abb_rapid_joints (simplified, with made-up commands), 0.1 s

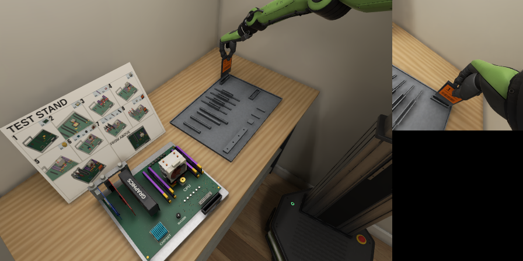R joints -57 51 20 19 136, -203 -754 140, -1 -1 -100, -11 -99 1, 2, tips 15 39 125, 23 56 126, 5 54 126, -10 43 56. Torso joints 904. Base. Camera 637 -396 730, -53 -33 -78, -53 85 0
MoveAbsJ [-57.3,50.8,20.0,19.1,136.0], v10, fine, tool0;
g_MoveTo 1.6;
Set_thumb [15.4,38.6,124.9];
Set_index [23.2,56.1,125.9];
Set_middle [5.0,54.3,125.6];
Set_ring [-9.9,43.1,56.0];
Set_torso [904.1];
Set_base [0.0,0.0,0.0];

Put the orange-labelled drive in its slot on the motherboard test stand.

MoveAbsJ [-59.5,55.5,27.0,9.4,132.4], v400, fine, tool0;
g_MoveTo 0.0;
Set_thumb [17.1,59.1,116.9];
Set_index [22.2,47.1,122.3];
Set_middle [5.3,43.6,120.2];
Set_ring [-9.9,43.2,56.0];
